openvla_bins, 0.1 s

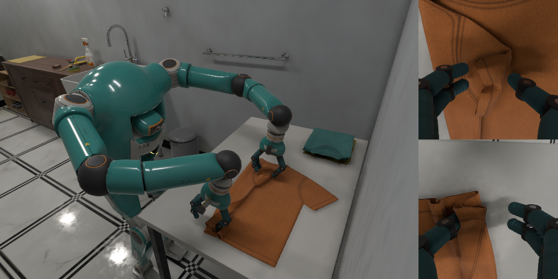R -4 240 782, -21 76 62, -82 -48 32, 55, tips 0 -40 146, 12 33 147, -12 32 147. L 214 116 961, -6 82 57, 83 36 -43, 48, tips 0 33 145, 12 -32 146, -12 -32 147. Base. Camera 1408, -6 -86 -50

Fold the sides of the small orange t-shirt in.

129 128 128 122 133 119 110 128 130 128 128 128 128 128 128 128 127 128 127 122 133 121 97 128 128 128 128 128 128 128 128 128 128 128 128
